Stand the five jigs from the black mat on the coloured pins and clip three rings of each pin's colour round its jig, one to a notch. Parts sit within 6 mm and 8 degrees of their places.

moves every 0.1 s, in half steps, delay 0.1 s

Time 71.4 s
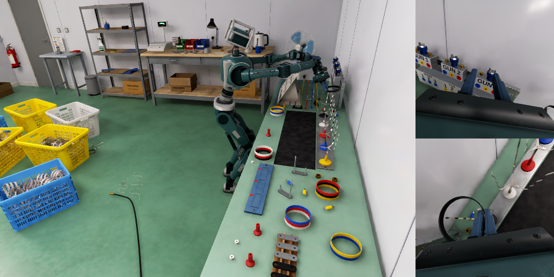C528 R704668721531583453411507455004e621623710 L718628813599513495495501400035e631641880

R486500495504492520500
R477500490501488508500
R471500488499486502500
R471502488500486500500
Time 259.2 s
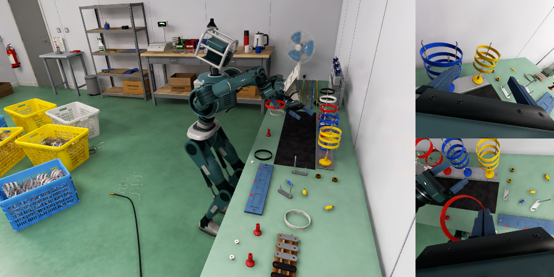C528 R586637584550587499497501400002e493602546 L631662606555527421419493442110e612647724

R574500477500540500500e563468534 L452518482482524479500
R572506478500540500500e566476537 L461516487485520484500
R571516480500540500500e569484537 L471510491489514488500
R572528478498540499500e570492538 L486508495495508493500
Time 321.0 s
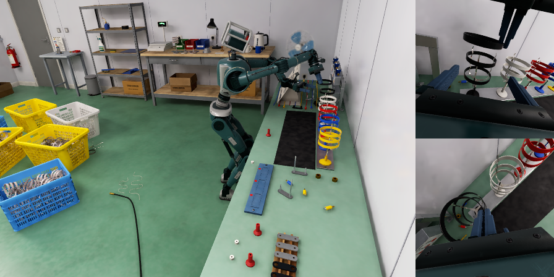C528 R694654722530587461422499438003e615613702 L688667740580509441441500419110e627640843

R518512476 L575506457e506512436
R508512491 L568502456
R501512498 L561502455
R500508500 L554502462
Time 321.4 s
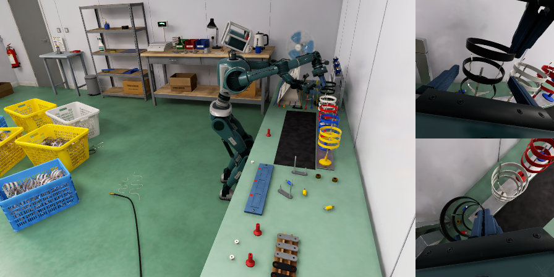C528 R697657717531586460422499437003e615615701 L703668731580509440440500420110e628643830

R500504500 L539500471
L524500481
L512500489
hold
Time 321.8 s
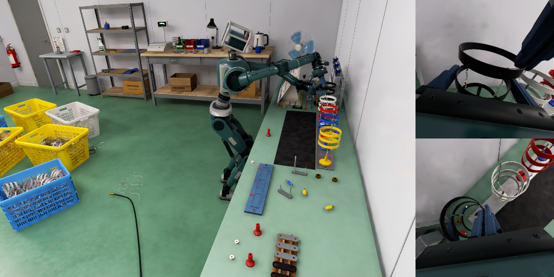C528 R697658717531586460422499438003e616616701 L711668726580509441440500420110e627646820

L500500500
L500500500500500500490
hold
L500500500
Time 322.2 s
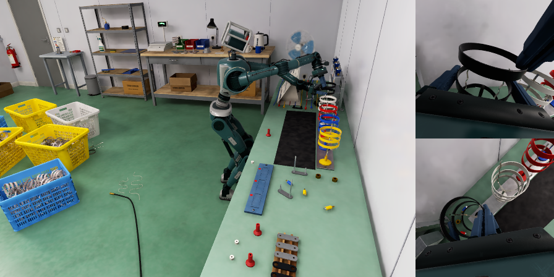C528 R697658717531587460422499438003e616616701 L711668725580509441440500420105e627646819

hold
L500502500500500500495
L500508500
L500518500
L500522500
L500522500
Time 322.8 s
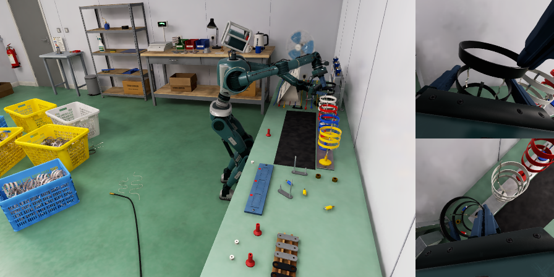C528 R697658717531586460422499438003e616616701 L711670726580509441440500420104e627648819

L500512500
Le501496496
hold
hold
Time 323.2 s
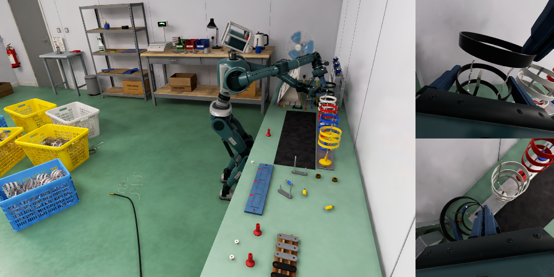C528 R697658717531587460422499438003e616616701 L711673725580509440440500420104e626649818

L500500500
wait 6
R500502500
R500506500 L500500497
R500514500
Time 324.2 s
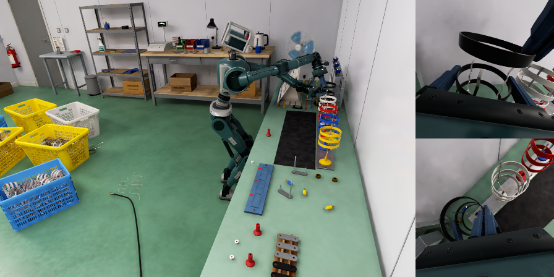C528 R697658717531587460422499438003e616616701 L711673725580509441440500420104e626649818

R500520500
R502524501
R502524501
R502524501
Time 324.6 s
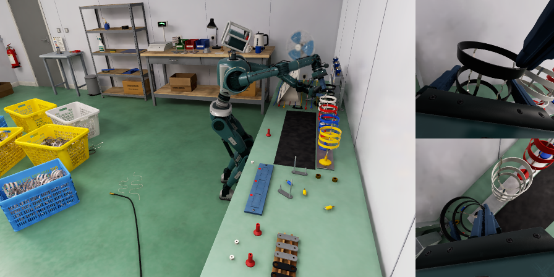C528 R697662717531587460422499438003e616617701 L711673725580509441440500420104e626649818

R500524500
R500528500
R500526500
R499520502 L500502500
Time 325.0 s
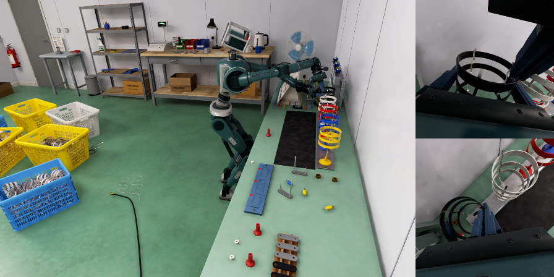C528 R697667717531587460422499438003e616620700 L711673725580509441440500420104e626649818

R499514502 L500506500
R500508500 L500512500
L500518500
L500516500
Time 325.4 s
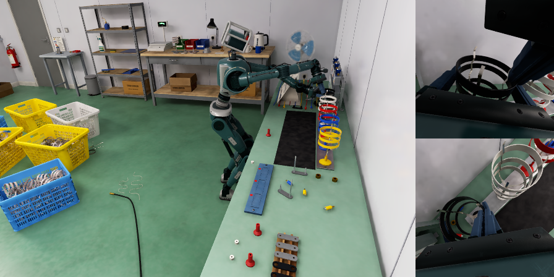C528 R697670717531587460422499438003e617622699 L711674725580509441440500420104e626650817

L500510500
hold
hold
hold
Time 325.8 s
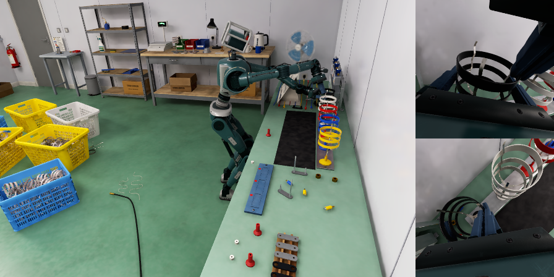C528 R697670717531587460422499438003e617622699 L711676725580509441440500420104e626652817

R500500500500500500512 L500500500500500500510
hold
hold
hold
R500492500 L492500506
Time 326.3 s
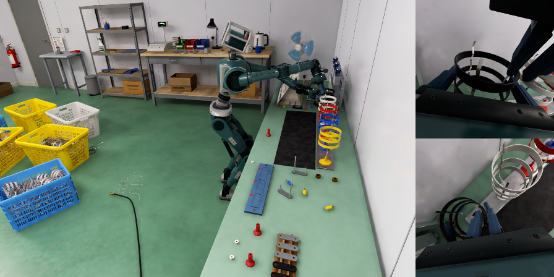C528 R697670717531587460422499438015e617622699 L711676725580509441440500420110e626652817

R500478500 L478500516
R499458502 L460498531
R497438503e494466510 L440494544e509480575
R488430505 L430488553e505474582
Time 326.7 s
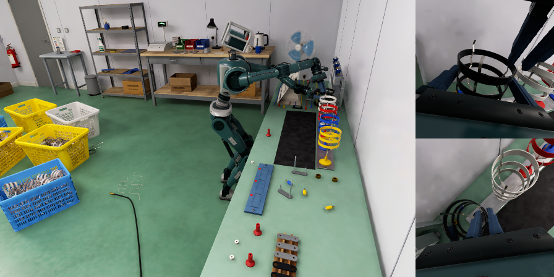C528 R697667717531587460422499438015e616620700 L708676727580509441440500420110e627651823

R470434510 L426478557e501472581
R447446518 L424470556e495468581
R426458523 L424462553e491468577
R411470528500500500540 L423460552e488468572
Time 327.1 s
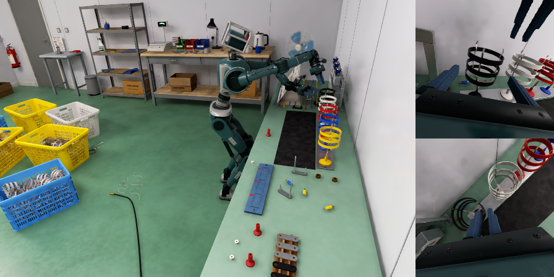C528 R691652719531587461422499437015e613612698 L692673740580509441440500420110e627645840

R406478532500502500540 L418466548e486474562
R414484528500502500540 L423480539e486486549
R435490523500500500533 L439488527e489494533
R460496513 L464498514e494498519
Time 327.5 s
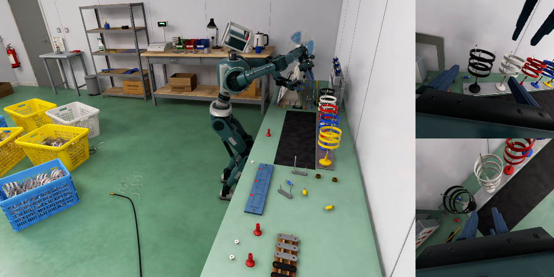C528 R673647726531586460422500438036e608605690 L675666749580509441440500420110e624640853

R482498505 L485500505
hold
R502502501
hold
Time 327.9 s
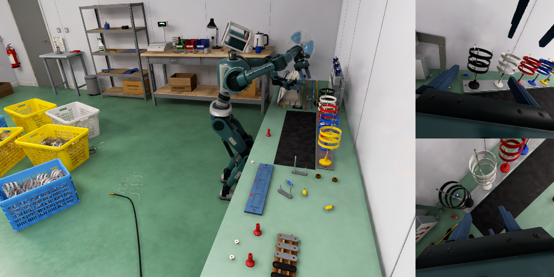C528 R667646727531586460422500437060e607604688 L670666751580509441440500420110e623640856

hold
hold
hold
hold
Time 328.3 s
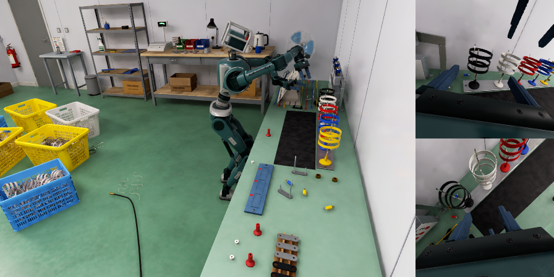C528 R668646728531586460422500438060e607604688 L670666751580509441440500420110e623640856

hold
hold
hold
hold
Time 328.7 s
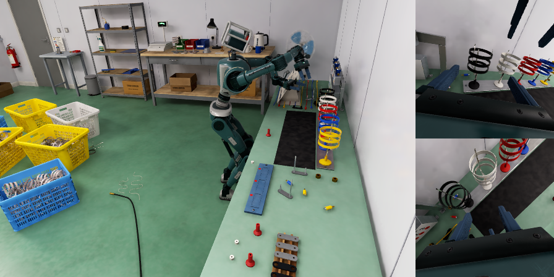C528 R668646728531586460422500438060e607604689 L670666751580509441440500420110e624640855

done
